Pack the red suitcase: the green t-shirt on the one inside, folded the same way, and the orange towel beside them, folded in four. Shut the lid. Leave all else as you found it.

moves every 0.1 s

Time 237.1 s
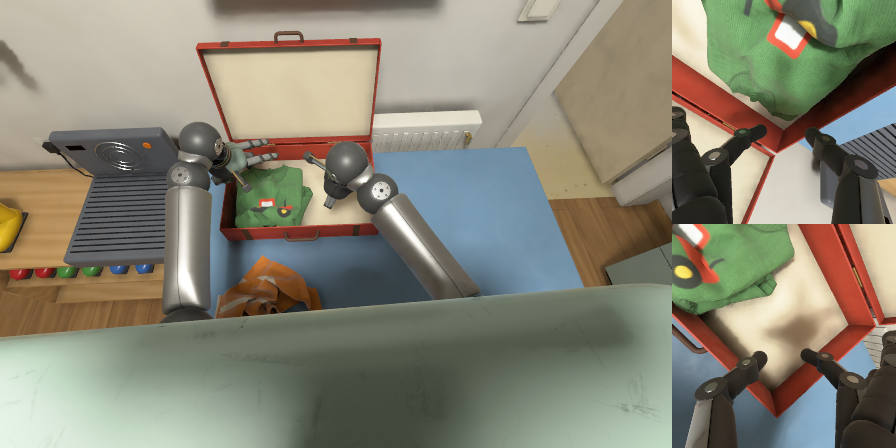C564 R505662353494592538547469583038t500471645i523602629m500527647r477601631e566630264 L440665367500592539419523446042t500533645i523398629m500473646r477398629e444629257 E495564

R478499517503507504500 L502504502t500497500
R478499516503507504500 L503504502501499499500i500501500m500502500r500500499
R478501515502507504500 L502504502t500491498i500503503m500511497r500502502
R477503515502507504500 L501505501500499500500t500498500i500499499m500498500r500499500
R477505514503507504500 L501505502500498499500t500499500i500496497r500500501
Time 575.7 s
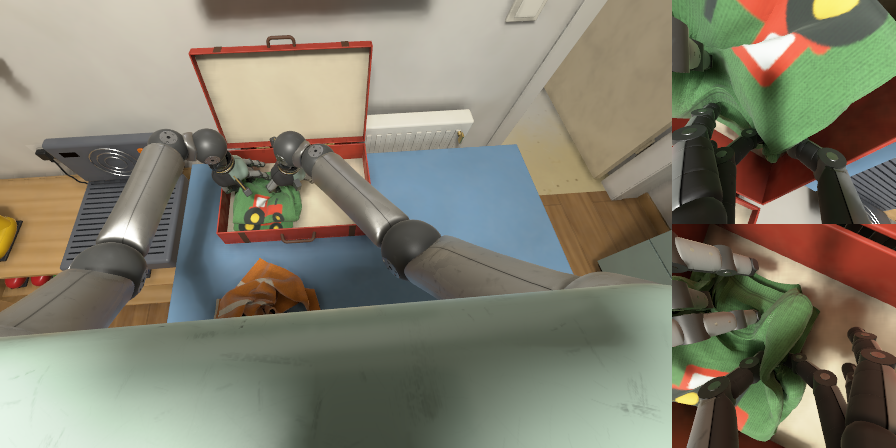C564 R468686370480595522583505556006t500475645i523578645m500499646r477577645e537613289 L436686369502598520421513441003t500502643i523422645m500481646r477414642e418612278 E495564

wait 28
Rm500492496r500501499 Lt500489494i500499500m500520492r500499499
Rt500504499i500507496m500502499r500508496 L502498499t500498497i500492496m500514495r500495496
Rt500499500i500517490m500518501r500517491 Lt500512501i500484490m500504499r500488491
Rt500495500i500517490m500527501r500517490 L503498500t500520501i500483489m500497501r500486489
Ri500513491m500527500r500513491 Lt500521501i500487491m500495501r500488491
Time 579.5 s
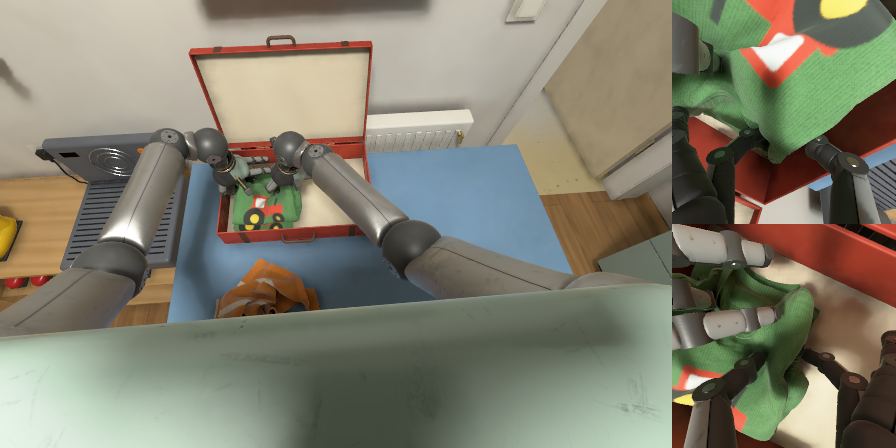C564 R468686370480595522583505556041t500469645i523602629m500528646r477602629e537613289 L437686369502598520421513441028t500524645i523399630m500478647r477397629e418612279 E495564

Li500499499
Li500498499
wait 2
Rt500500501
hold
Rt500501500
hold
R501497499 L501497499
R501494499 L501494499
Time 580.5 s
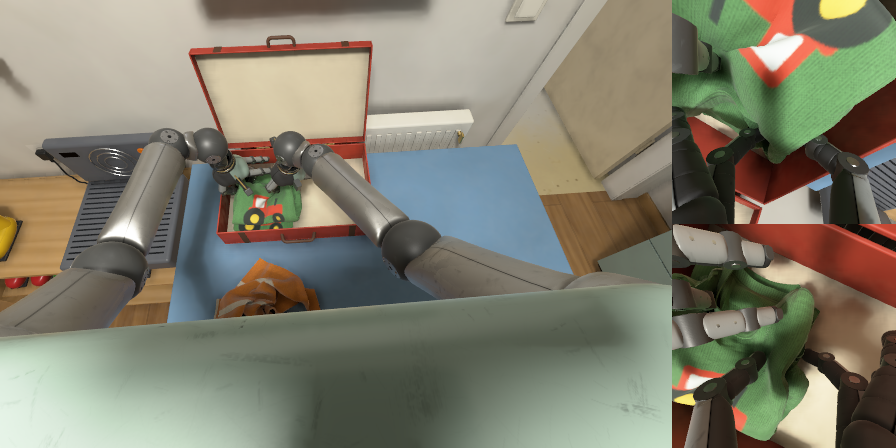C564 R468686370480595522583505556040t500470645i523602629m500528646r477602629e537613289 L437686369502598520421513441028t500524645i523397629m500478647r477397629e418612279 E495564

R502492499 L501492499
R502490499 L500491499
R502488499 L499489499
R502487499501500500500 L499487499
R503486499501500499500 L499485498500500501500
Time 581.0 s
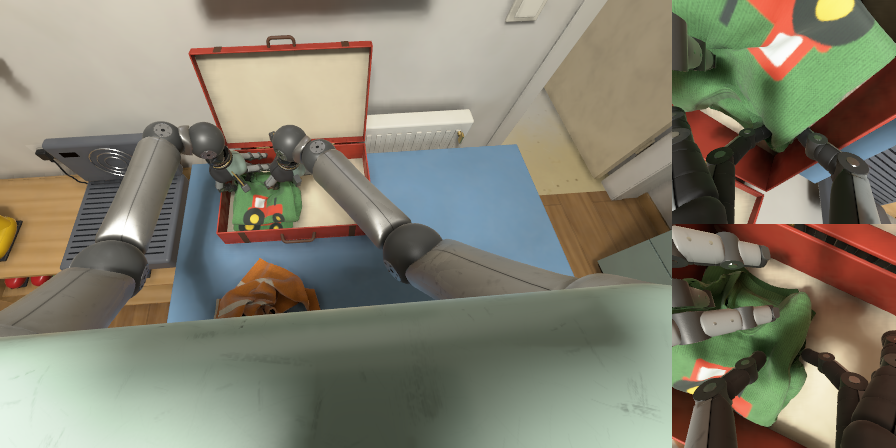C564 R469681370480595523583504556040t500470645i523602629m500528646r477602629e538614288 L436681369502598520421514441028t500524645i523397629m500478647r477397629e418612279 E495564

R503484498501499498500 L498484498
R506482498501499498500 L495483497501499502500e496496502
R509481497501499497500 L492481495502499502500
R512480496502498497500 L490479494502499502500
R513479494502497497500 L490477495502499501500e478485505
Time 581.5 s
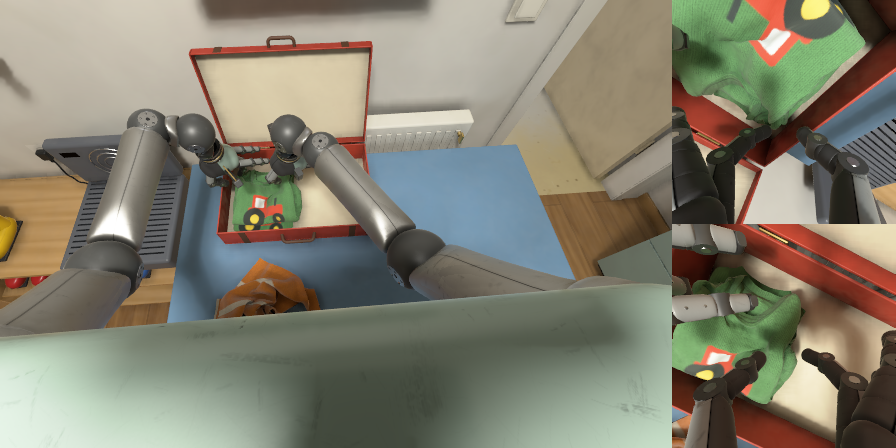C564 R472671369483595525582499558040t500470645i523602629m500528646r477602629e540616286 L432671367499597523421513440028t500524645i523397629m500478647r477397629e417611279 E495564

R516480494502497497500 L490478494502498501500e457467510
R519481494502495497500 L487480491501496501500e454462508
R522482493503494497500 L486483488500495501500e464467504
R526480491503494497500 L485480487500495500500e468468501
R531479490503494497500 L484478486501495500500e469468499
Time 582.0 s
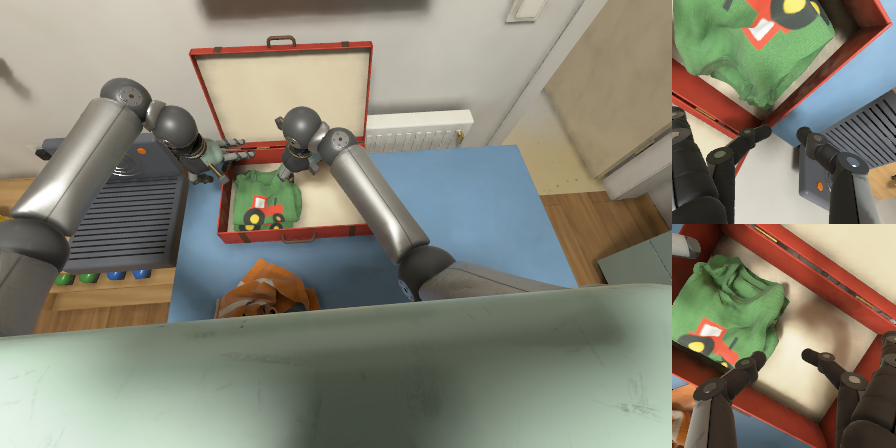C564 R482662366486595528576492564040t500470645i523602629m500528646r477602629e545621280 L426662363495597525425513436028t500524645i523397629m500478647r477397629e396595280 E495564

R533479489502495496500 L484478485501495500500e472470497
R529483490502496497500 L486482487500496500500e480477497
R516490495 L492490493e490487499
R506497498500499499500
hold
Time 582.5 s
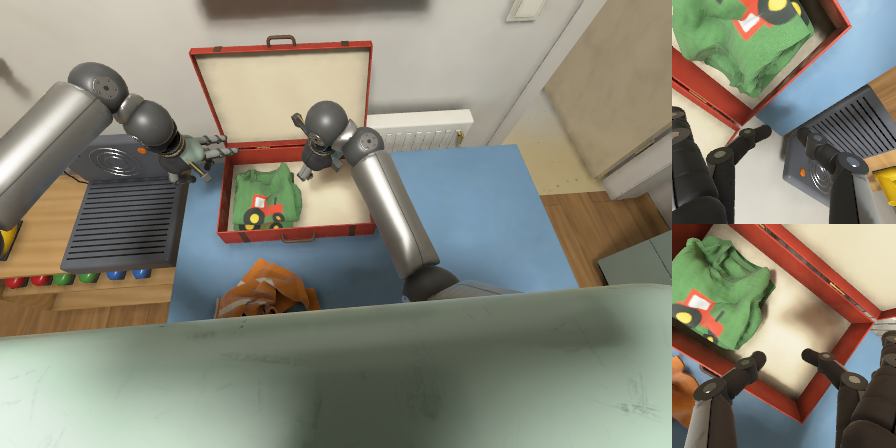C564 R494654362488594531571487569040t500470645i523602629m500528646r477602629e546624274 L419654358494597525429513431028t500524645i523397629m500478647r477397629e386584279 E495564

hold
L501498499
hold
L501497498
R500499499
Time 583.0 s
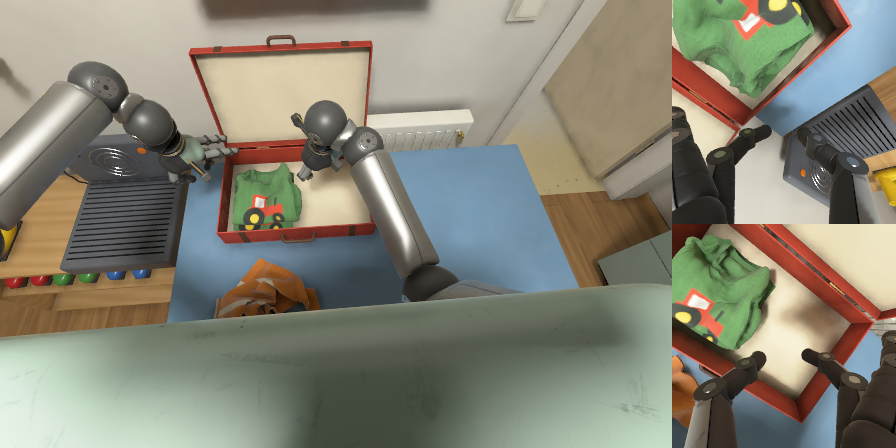C564 R494654362489595530571486569040t500470645i523602629m500528646r477602629e546624274 L419654358494597525429513431028t500524645i523397629m500478647r477397629e386584279 E495564

hold
hold
hold
Lt500503502i500502502m500497501r500502502
Lt500517505i500509507m500483504r500509507
Lt500532505i500518513m500470504r500519513
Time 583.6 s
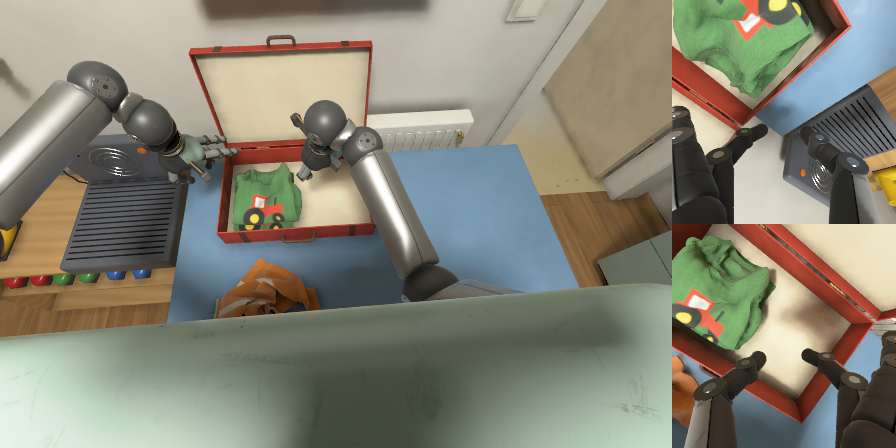C564 R494654362489595530571486569040t500470645i523602629m500528646r477602629e546624274 L419654358494597525429513431037t500528647i523400631m500473648r477400631e386584279 E495564

Lt500545499i500524514m500457499r500520513
Li500521511r500520511
Li500513506m500476495r500513506
Lt500513496
hold
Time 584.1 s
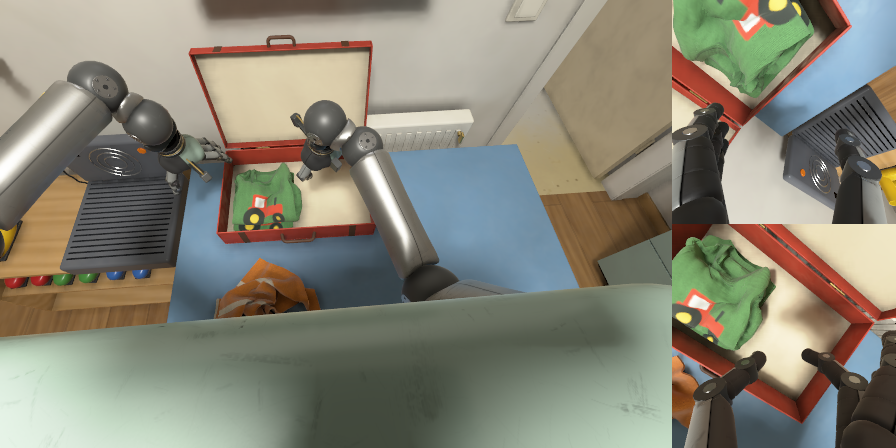C564 R494654362489595530571486569040t500470645i523602629m500528646r477602629e546624274 L419654358494597525429513431126t500572646i523425646m500427647r477426646e386584279 E495564

hold
hold
Re503500499
hold
Re505501499
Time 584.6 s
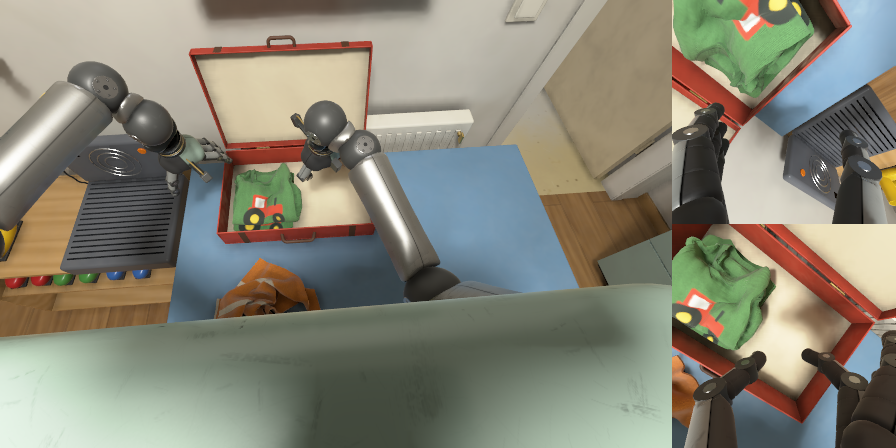C564 R494654362489595530571487569040t500470645i523602629m500528646r477602629e547625273 L419654358494597525429513431126t500576645i523426646m500426646r477426647e386584279 E495564

hold
hold
Re504501501
hold
hold
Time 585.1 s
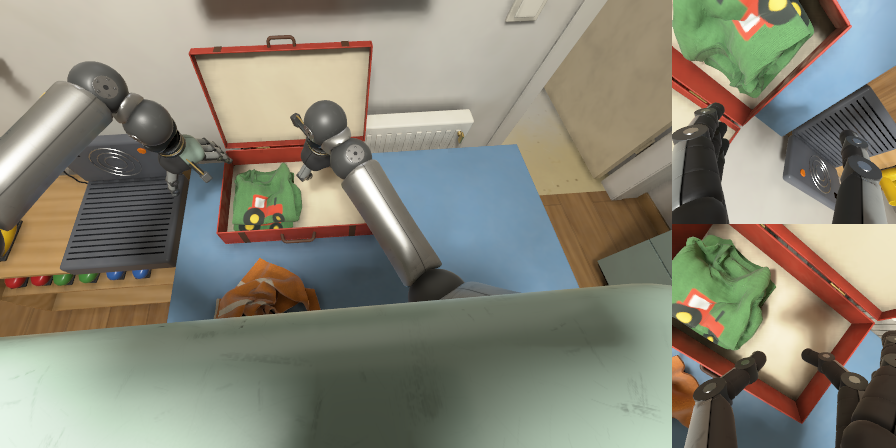C564 R494654362488595530571487569040t500470645i523602629m500528646r477602629e549625273 L419654358494597525429513431126t500576645i523426646m500426646r477426647e386584279 E495564

hold
Re502497506
R503499498500499500500t500498500m500502500 L502499499500498500500t500497500i500503500m500504500r500503500
R505500493501497499500 L506501499500495499500t500493500i500507500m500507500r500507500
R506500489501495499500m500502500 L510502499500492498500t500490500i500509500m500510500r500509500e503498506
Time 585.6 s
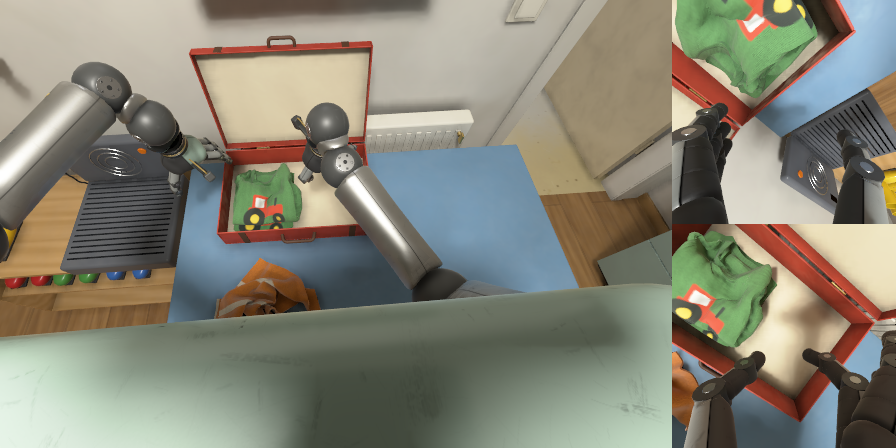C564 R495654360488595530569486571043t500469645i523602629m500529646r477602629e551626273 L421655358494597525433514428122t500571645i523431647m500432647r477431647e387585279 E495564

R507499487501493499500 L511502499500491497500t500489500i500510500m500510500r500510500e502494507
R508499486500492499500 L511502500500490497500t500490500i500510500m500510500r500510500e503493508
R508499485500492499500 L512503499499489496500t500492500i500511500m500510500r500511500e504493509
R507500483500492499500 L513504500499489496500t500494500i500511500m500511500r500511500e504493509
R507499481501491499500 L512504500499488496500t500494500i500511500m500512500r500511500e505494509
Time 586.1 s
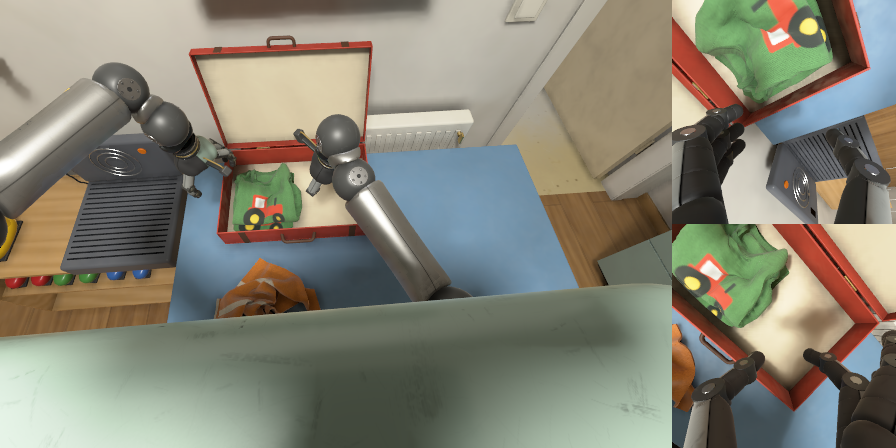C564 R498654353485595529557484581044t500468645i523602629m500530646r477602629e554629266 L427657358495597522449517415093t500559646i523447647m500448647r477448647e388581283 E495564

R507499480501491499500 L512504501500487496500t500494499i500511500m500512500r500511500e505496508
R507500479501490499500 L512505501500487495500t500493499i500511500m500512500r500511500e505496508
R506500477500489499500 L511507501499487495500t500492499i500512500m500511500r500511500e505495508
R506499475499489500500 L511507501499487496500t500491500i500511500m500510500r500511500e506495509
R505500474499488501500 L512508502499488497500t500490500i500505500m500505500r500505500e508496510
